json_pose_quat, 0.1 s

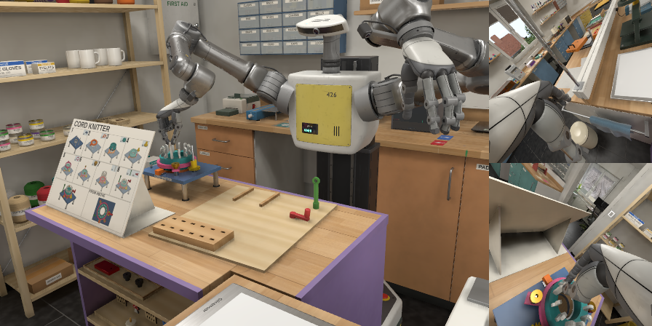R 534 -357 1032, 1 -5 -100, 41 -91 5, 0, tips 17 42 134, 18 59 135, 7 49 68, -11 47 60. L 681 464 1195, 0 0 -100, -72 -69 0, 104, tips 9 10 133, 25 -112 135, 7 -113 135, -11 -113 131. Base. Camera 1480 651 1362, -77 -57 -30, -58 81 -5
{"right": {"position": [0.534, -0.357, 1.032], "rotation": [0.027, 0.978, 0.208, 0.000], "gripper": 0.000, "thumb": [0.017, 0.042, 0.134], "index": [0.018, 0.059, 0.135], "middle": [0.007, 0.049, 0.068], "ring": [-0.011, 0.047, 0.060]}, "left": {"position": [0.681, 0.464, 1.195], "rotation": [0.001, -0.921, 0.391, 0.002], "gripper": 0.104, "thumb": [0.009, 0.010, 0.133], "index": [0.025, -0.112, 0.135], "middle": [0.007, -0.113, 0.135], "ring": [-0.011, -0.113, 0.131]}, "base": [0.000, 0.000, 0.000]}

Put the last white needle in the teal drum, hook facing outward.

{"right": {"position": [0.534, -0.357, 1.016], "thumb": [0.020, 0.053, 0.131], "index": [0.019, 0.050, 0.131]}}
